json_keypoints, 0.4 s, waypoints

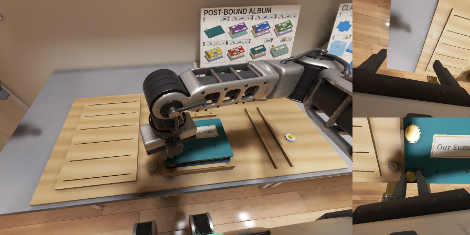R 289 -15 94, 0 0 -100, 24 -97 0, 23. L 434 435 215, 0 0 -100, -1 -100 0, 110. Base. Head -7 52. Camera 115 -9 465, 61 -8 -79, -12 -99 0
{"right": {"points": [288.9, -14.3, 213.6, 283.8, 6.0, 93.5, 294.2, -35.7, 93.7]}, "left": {"points": [434.0, 434.8, 334.8, 432.7, 369.5, 214.9, 434.5, 499.5, 214.6]}, "base": [0.0, 0.0, 0.000], "head": [-0.123, 0.904]}

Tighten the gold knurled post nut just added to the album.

{"right": {"points": [289.0, -13.7, 213.6, 300.5, -2.6, 93.5, 279.3, -26.8, 93.6]}, "left": {"points": [434.2, 434.9, 334.9, 432.9, 369.6, 215.0, 434.7, 499.6, 214.7]}, "base": [0.1, 0.0, 0.000]}
